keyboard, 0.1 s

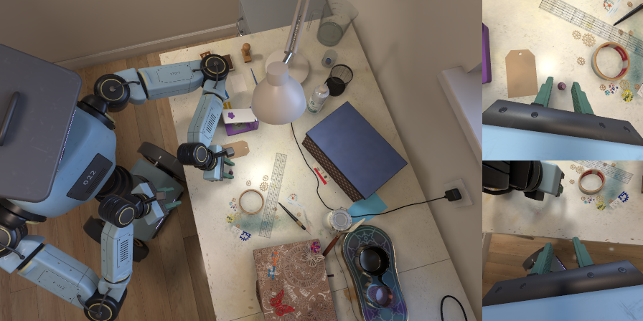R -212 969 153, 49 82 30, 52 0 -85, 39. L -37 1061 263, 51 86 -3, -5 0 -100, 36. Camera 1099, 0 96 27, 100 0 0

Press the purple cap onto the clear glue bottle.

L> d7 r15 w6 l1
